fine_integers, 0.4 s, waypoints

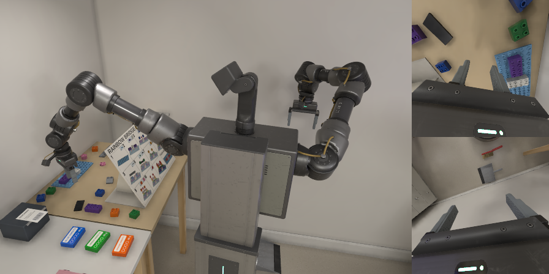R 563 -205 248, 0 0 -100, 0 100 0, 110. L 15 760 73, 6 -7 -100, 43 90 -4, 47. Base. Camera -839 -133 833, 85 26 -45, 30 -95 1
56268,-20530,24819,-3,-31402,9,11000,1547,76006,7342,6684,29990,-795,4731,0,0,0

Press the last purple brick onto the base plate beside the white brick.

56258,-20530,24819,-7,-31404,0,11000,-2568,68177,7251,13096,27270,-1420,4786,8,0,0
